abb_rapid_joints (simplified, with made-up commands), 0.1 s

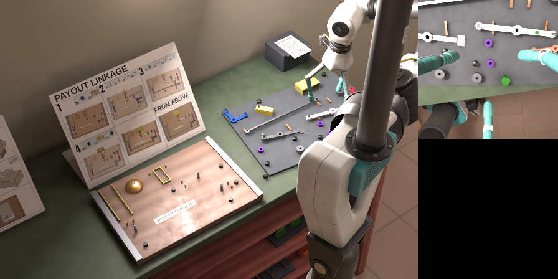R joints 70 102 -84 113 -95 72 -24, 329 -503 143, 8 -3 -100, -81 -58 -4, 96, tips 0 -53 200, 47 27 200, -48 28 200. Torso joints 469. Base. Camera -371 800 1395, 49 -53 -70, -76 -65 -4
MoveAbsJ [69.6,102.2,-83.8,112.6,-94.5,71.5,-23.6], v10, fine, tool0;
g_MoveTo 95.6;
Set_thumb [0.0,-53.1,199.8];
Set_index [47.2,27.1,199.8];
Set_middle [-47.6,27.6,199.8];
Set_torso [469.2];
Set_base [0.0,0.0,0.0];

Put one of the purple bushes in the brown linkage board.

MoveAbsJ [64.8,98.9,-89.1,108.9,-96.0,64.5,-23.1], v400, fine, tool0;
g_MoveTo 74.5;
Set_thumb [0.0,-41.1,199.8];
Set_index [37.2,21.2,199.8];
Set_middle [-37.6,21.6,199.8];
Set_base [-0.1,0.0,0.0];
